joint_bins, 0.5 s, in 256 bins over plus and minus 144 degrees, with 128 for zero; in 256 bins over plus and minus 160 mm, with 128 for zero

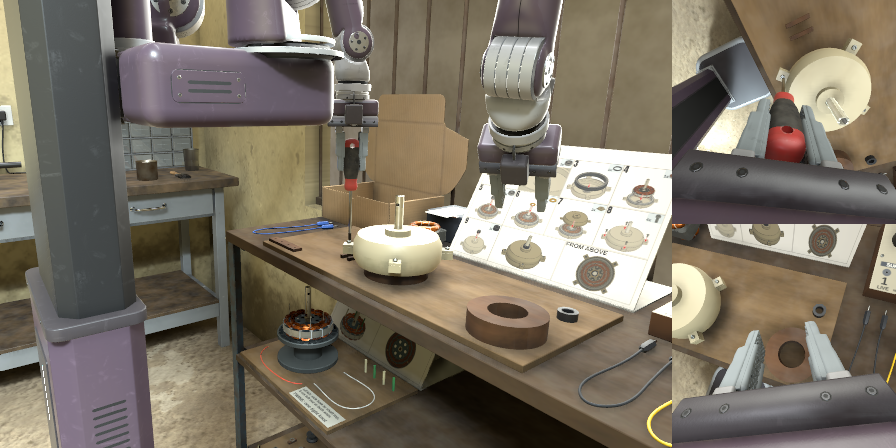R joints 40 34 35 117 120 43 -9, 388 -293 221, 58 28 -76, 45 -89 2, 46. L joints -22 21 39 104 1 15 -102, 357 66 232, 0 0 -100, 84 -55 0, 31. Torso joints 886. Base. Camera -242 -705 352, 57 78 -24, 81 -59 1

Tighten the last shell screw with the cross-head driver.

128 128 128 128 128 128 128 125 128 127 128 129 127 127 186 61 128 128 128 128
